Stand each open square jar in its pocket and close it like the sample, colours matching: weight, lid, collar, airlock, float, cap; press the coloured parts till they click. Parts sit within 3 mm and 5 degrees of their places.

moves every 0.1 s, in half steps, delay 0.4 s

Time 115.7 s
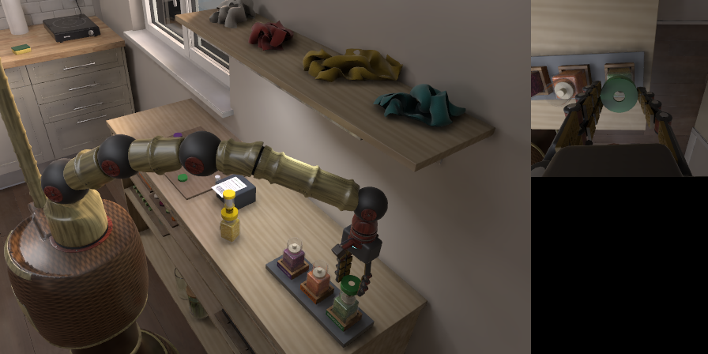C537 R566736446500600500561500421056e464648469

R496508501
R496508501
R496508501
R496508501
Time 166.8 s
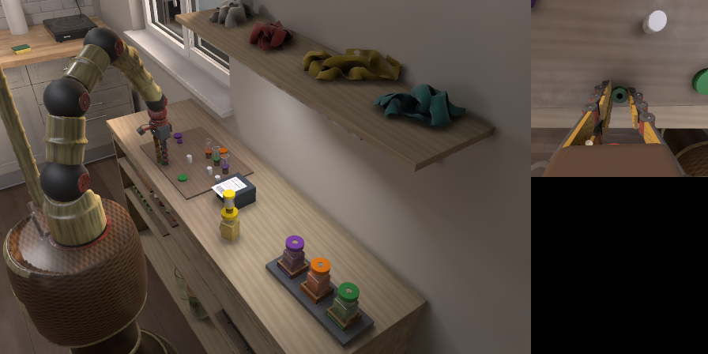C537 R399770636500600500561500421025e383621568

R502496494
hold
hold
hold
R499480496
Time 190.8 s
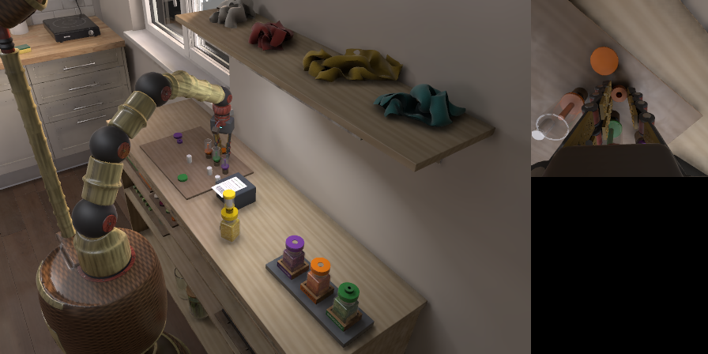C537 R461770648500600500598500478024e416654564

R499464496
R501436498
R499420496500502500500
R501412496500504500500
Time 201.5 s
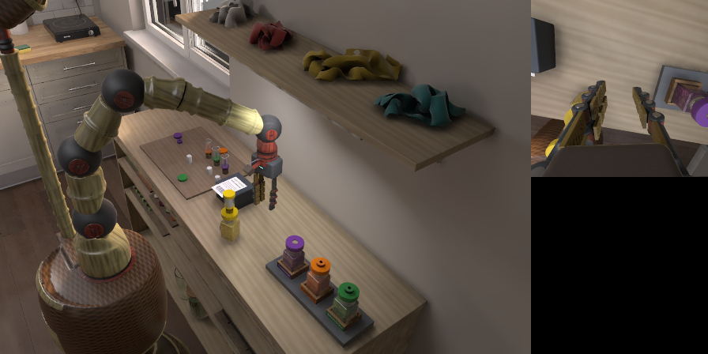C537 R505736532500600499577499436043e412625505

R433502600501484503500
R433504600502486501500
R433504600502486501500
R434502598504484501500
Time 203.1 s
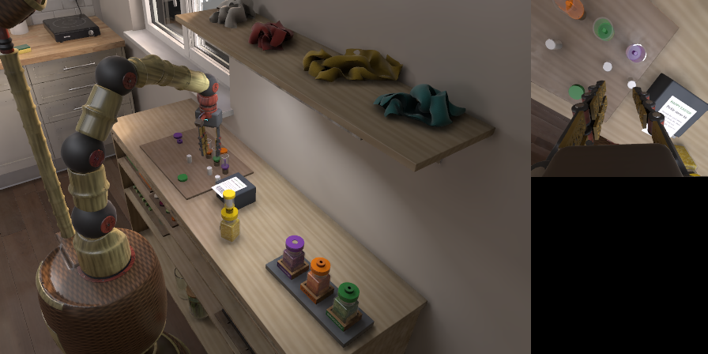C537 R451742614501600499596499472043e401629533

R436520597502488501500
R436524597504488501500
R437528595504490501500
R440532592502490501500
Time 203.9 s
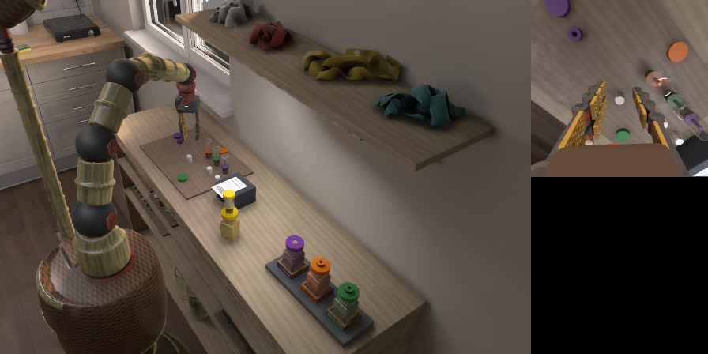C537 R425750655500600499599500489043e397642560

R472522541
R479520531502498501500
R487516519
R493510508
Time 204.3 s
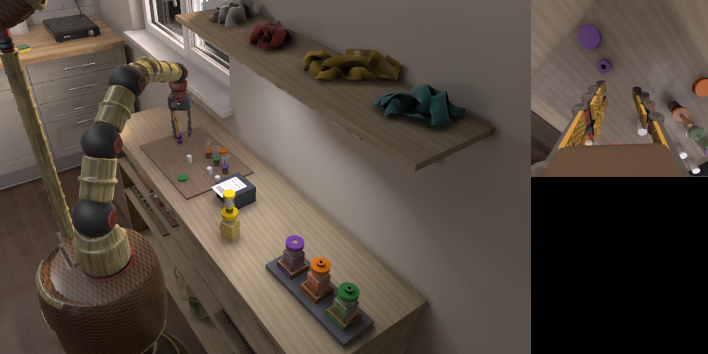C537 R414757671500600499600500494043e394653574

R497502501
hold
R501496498
hold
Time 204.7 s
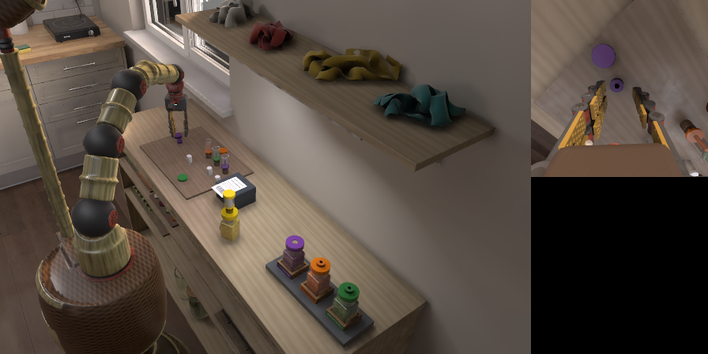C537 R410762679500600499600500495043e392659580

hold
hold
R499496496
R503496492
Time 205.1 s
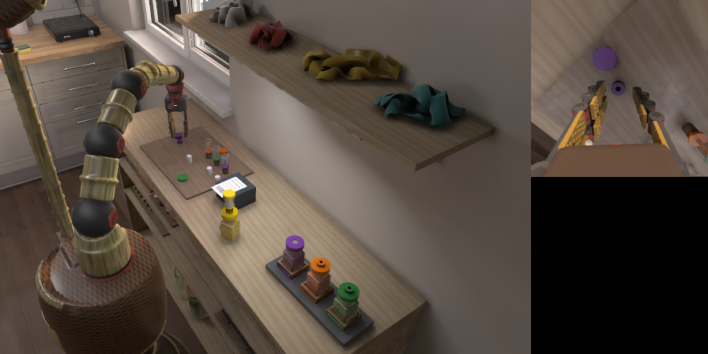C537 R409763679500600500600500495043e392659580

hold
R502494494
hold
hold
hold
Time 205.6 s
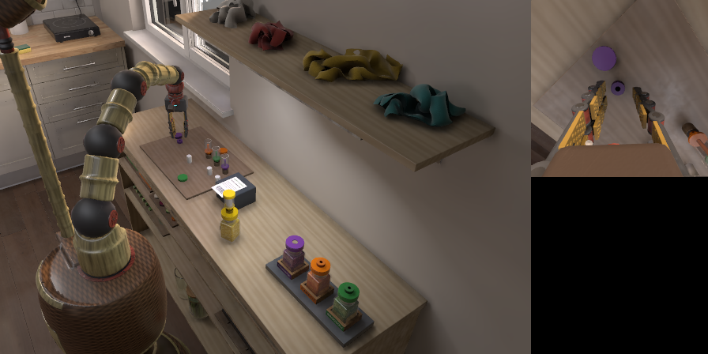C537 R410763679500600500600500495043e392659580

R497508497
R494520498
R494530498
R496528499500500500470
R499520497
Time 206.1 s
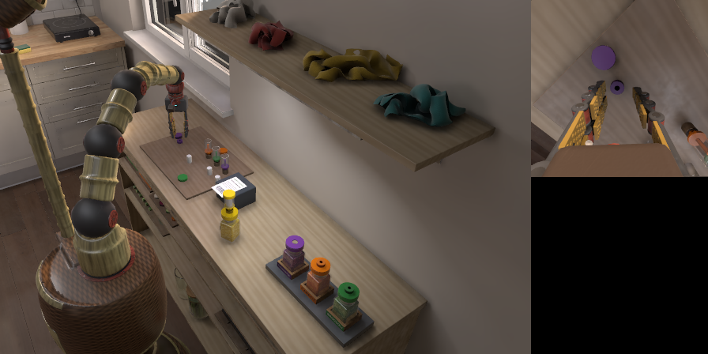C537 R410763679500600500600500495043e392659580

R499512496
hold
hold
hold
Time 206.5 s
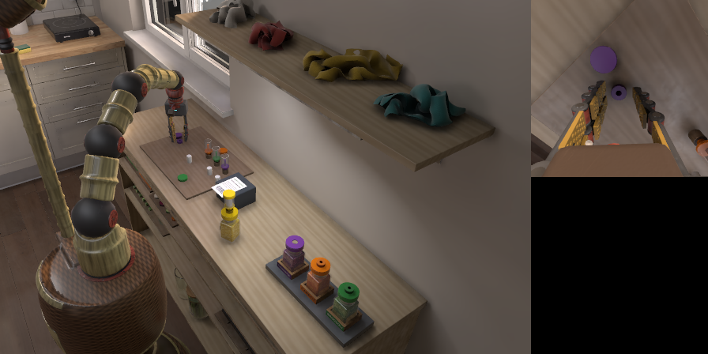C537 R409769679500600500600500495043e392661581

hold
hold
hold
R499480496
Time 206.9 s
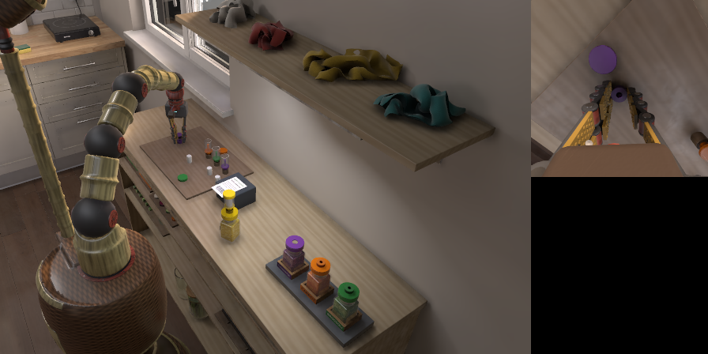C537 R409770679500600500600500495024e392662582

R503464492
R508444484
R516438470500504500500
R527436456500506500500
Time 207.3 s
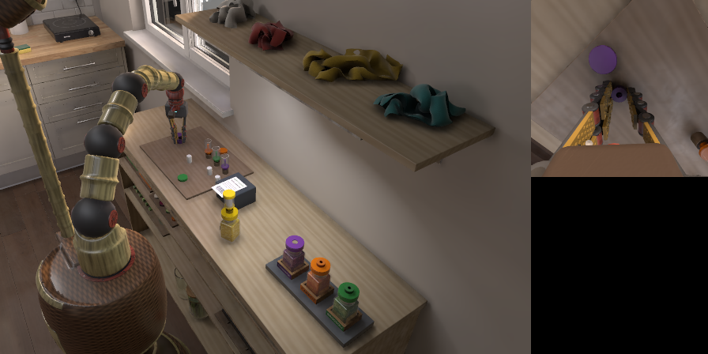C537 R409770679500600500600500495023e392662582

R536442442500506500500
R543448428500506500500
R550450418498508499500
R557454409498510499500
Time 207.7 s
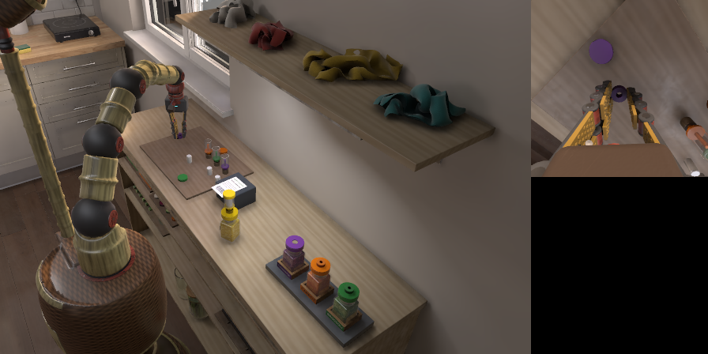C537 R411760675500600500600500494023e392657577

R559460404498512499500
R560466400498512499500
R562468401498514499500
R563472399498514499500
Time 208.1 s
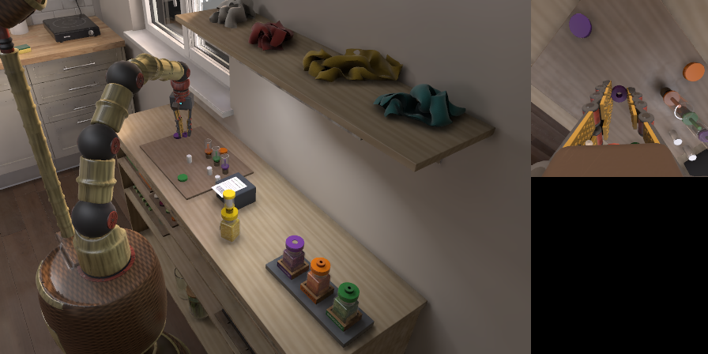C537 R420750661500600501599500489023e395646566

R564476397498514499500
R565480397498514499500
R565482399498516499500
R565486397498516499500
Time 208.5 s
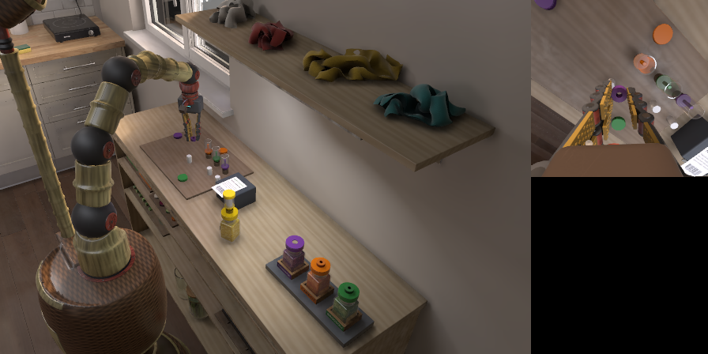C537 R433744641500600501598500480023e398636551

R565486397498516499500
R565488397498516499500
R565490397498516499500
R564492397498516499500
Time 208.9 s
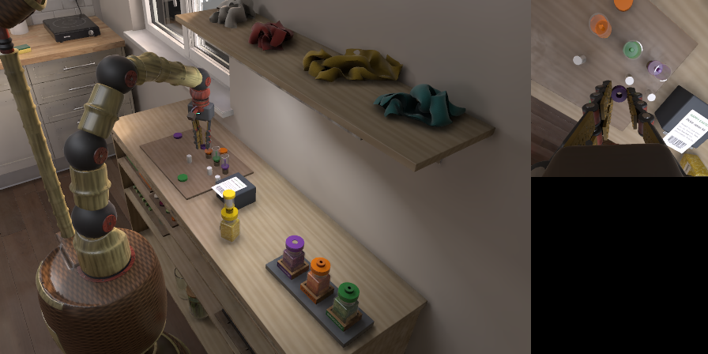C537 R446741621500600501595501470023e399630537

R564490397499516497500
R565490397499516497500
R565490397498516499500
R565492397498516499500
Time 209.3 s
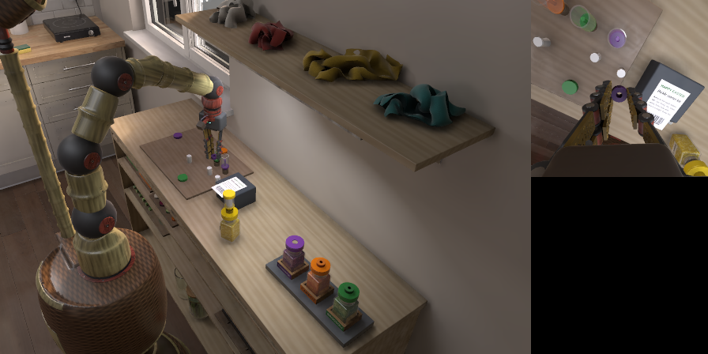C537 R459739601499600501591501459023e400626526

R565492397498518499500
R566490395498518499500
R566490395498516499500
R566490395498514499500
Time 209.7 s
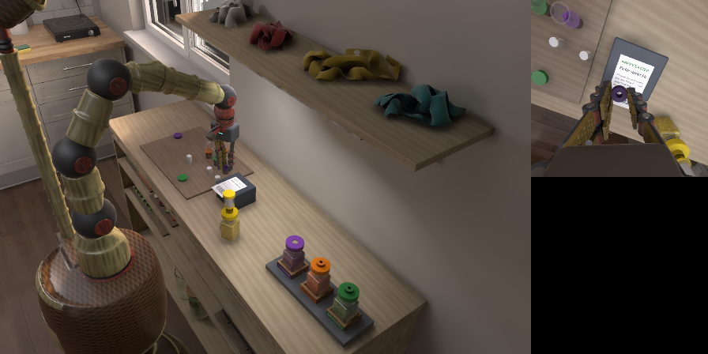C537 R472737580499600501586501449023e401624517

R567492398499516497500
R567492398499516497500
R565492397496514499500
R565490397496514499500
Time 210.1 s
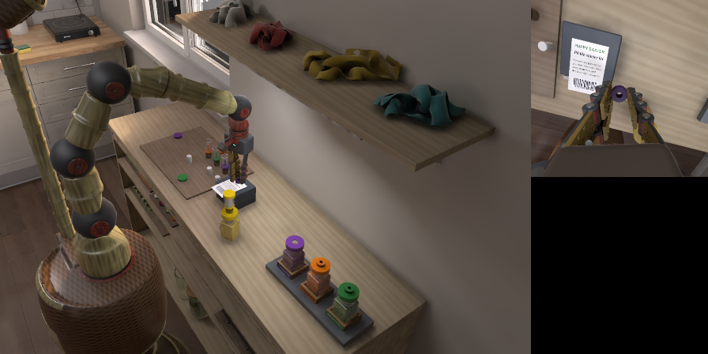C537 R485736560499600501580501440023e403623511

R565490397498514499500
R565490397499512497500
R565490397499512497500
R565490399498512499500
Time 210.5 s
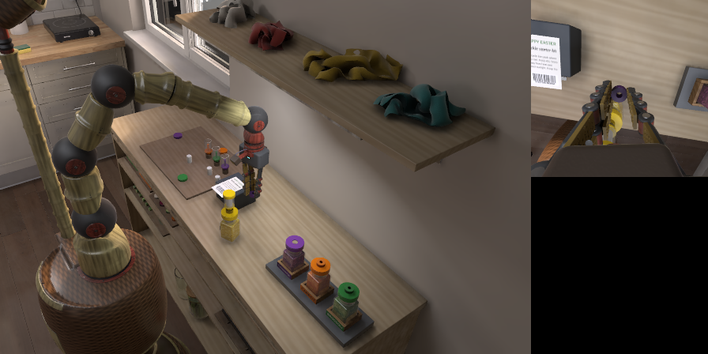C537 R498735539499600501573501432023e407624506

R564492401498510499500
R560494406498508499500
R554496414499508497500
R545496428499506497500
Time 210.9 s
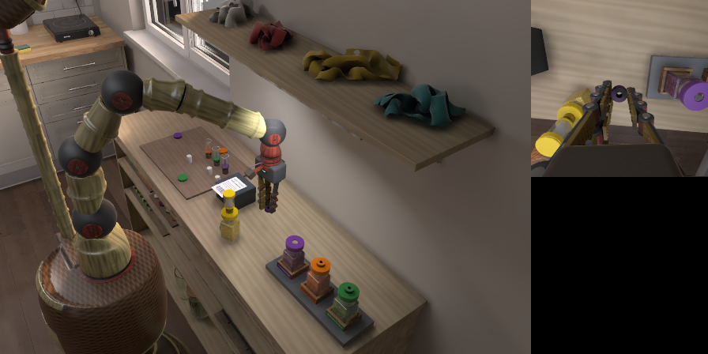C537 R511734519500600501567501425023e414625502

R537498440499504497500
R530500453498502499500
R523504461498502499500
R514504475
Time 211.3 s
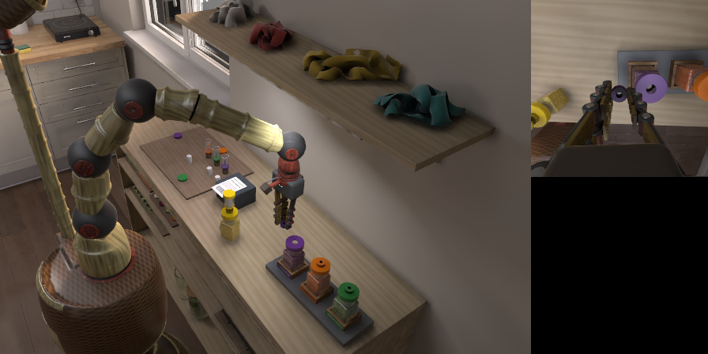C537 R523733501500600501562501422023e423628497

R507504485
R500500494
hold
hold
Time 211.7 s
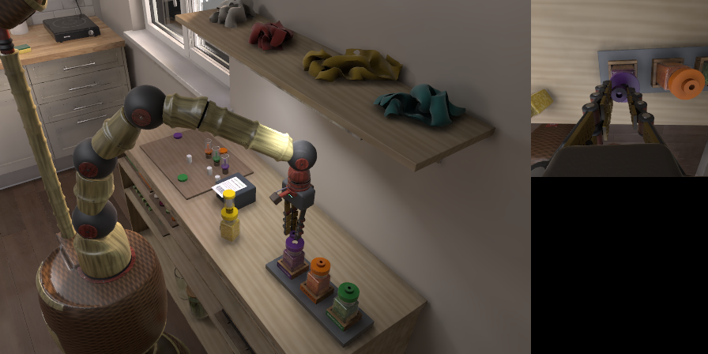C537 R529734491500600501561501421023e429631494

hold
hold
R497498501
R496498505
hold
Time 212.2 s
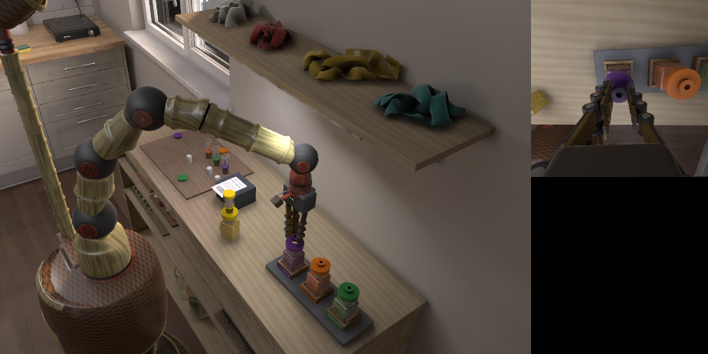C537 R530735490500600500561500420023e430632493

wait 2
R496500499
R498504499
R498506499
R497506501
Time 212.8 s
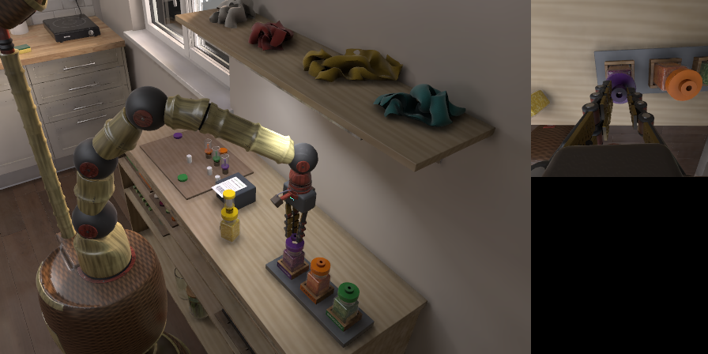C537 R530735491500600500561500421023e430632493

R496506501
R496506501
hold
hold
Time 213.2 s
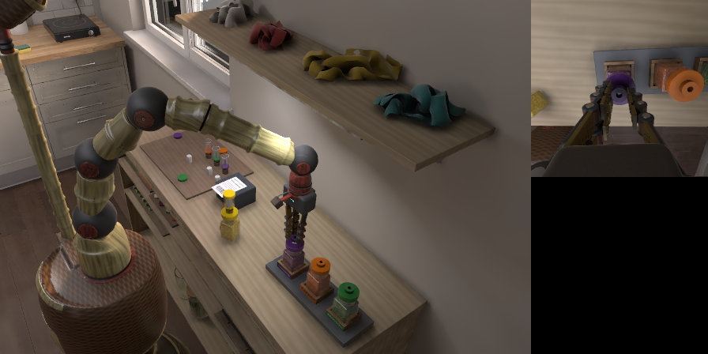C537 R530736490500600500561500421023e430632493

hold
hold
R496500501
R496504501
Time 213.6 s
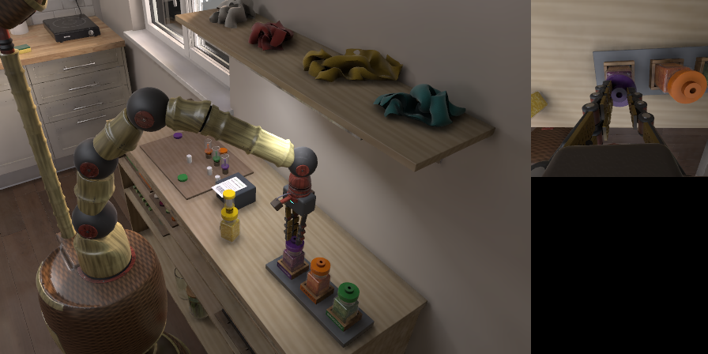C537 R530738491500600500561500421023e431632493

R496506501
R496510501
R496514501
R496516501
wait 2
R496508501
R496500501
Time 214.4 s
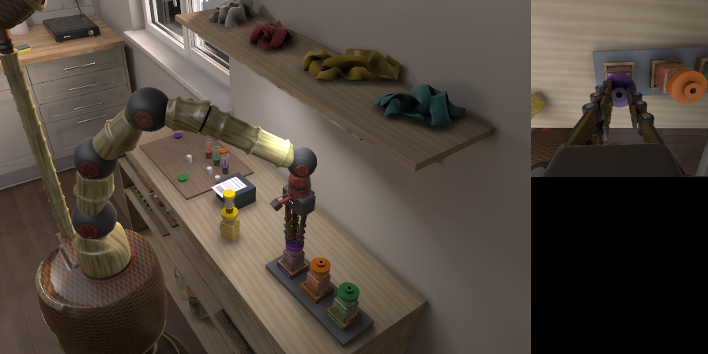C537 R530738491501600500561500421023e431632493

R496496501
R496494501500500500515
hold
hold
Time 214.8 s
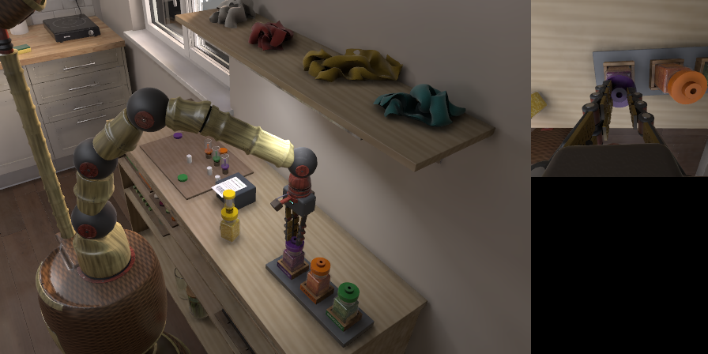C537 R530738491500600500561500421023e431633493

hold
R496494499
hold
R497494501
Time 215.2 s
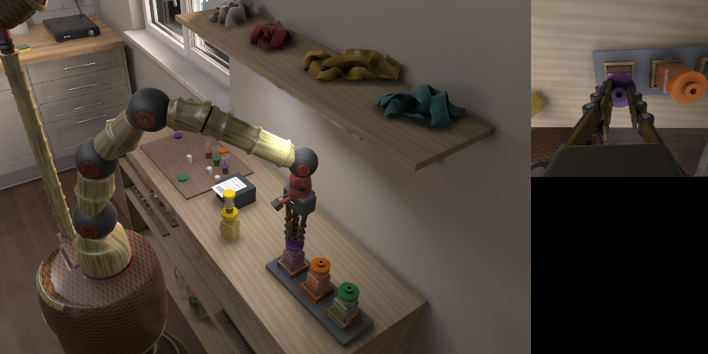C537 R530738491500600500561500421024e431632493

R497486501
R495476503500500500512
R490472511
R483478526
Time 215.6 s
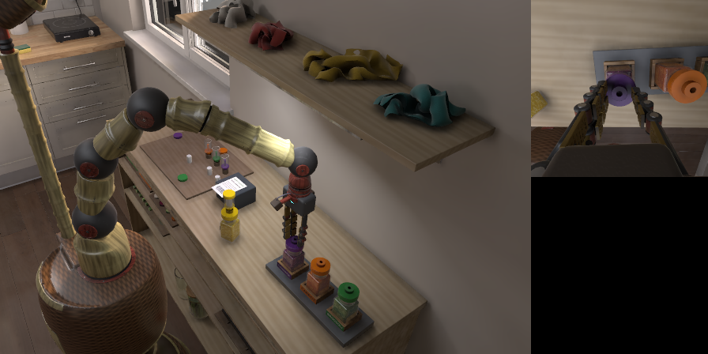C537 R530738490500600500561500421038e431632493

R474486548500496500500
R463494568500494500500
R454498588500492500500
R447500598500490500500
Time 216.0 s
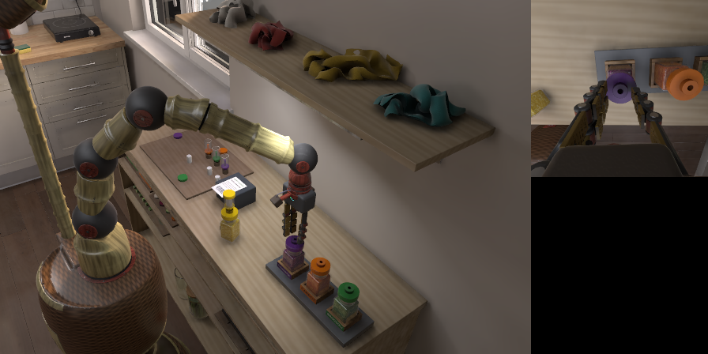C537 R529735491500600500561500421038e429631493

R445502604500488500500
R443504603502486501500
R445506604502486501500
R445506604502484501500
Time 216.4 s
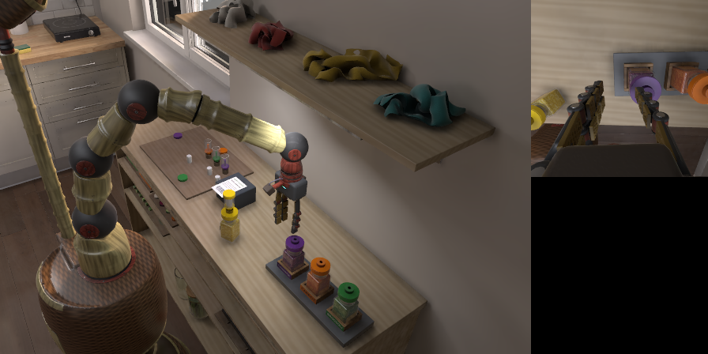C537 R523734504500600500563500423050e424629498

R444506606502484501500
R445506604502482501500
R445506604502482501500
R445508604502482501500
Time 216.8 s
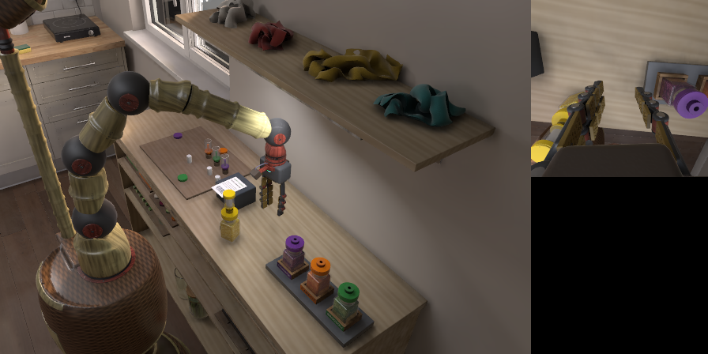C537 R512735525500600499570499429050e416626504

R445506604502482501500
R445506604502482501500
R445506602502480501500
R447506603502480501500
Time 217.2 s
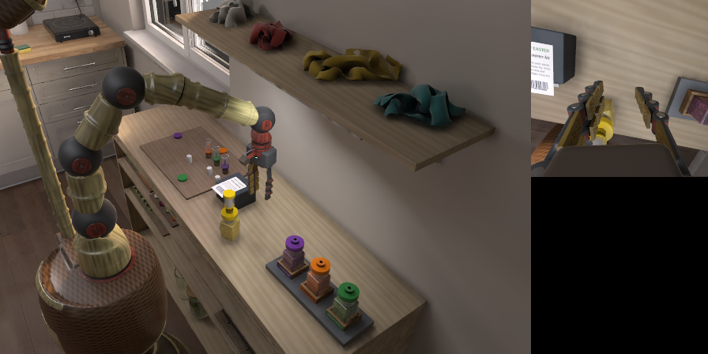C537 R501737546501600499578499438050e412626509

R447506603502482501500
R447506603504482501500
R447506603504482501500
R447504603502482501500
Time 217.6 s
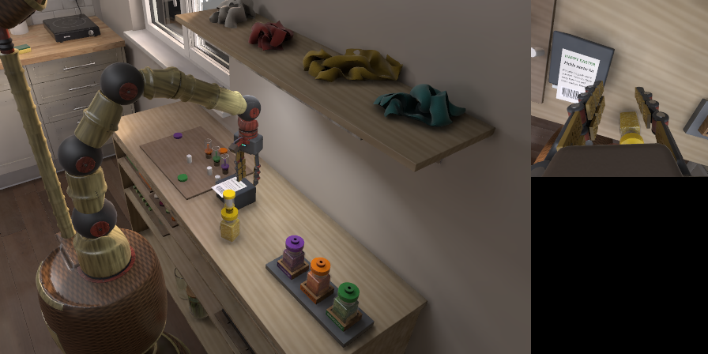C537 R490739568501600499586499449050e409626516

R447506603502484501500
R447506603502484501500
R448508601501486503500
R448506599502488501500
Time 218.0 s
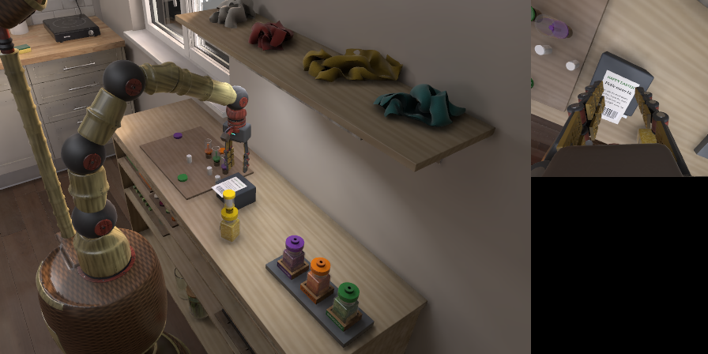C537 R479741589501600499592499460050e408628524

R453506592502490501500
R456502582504490501500
R463502568504492501500
R469502557502494501500
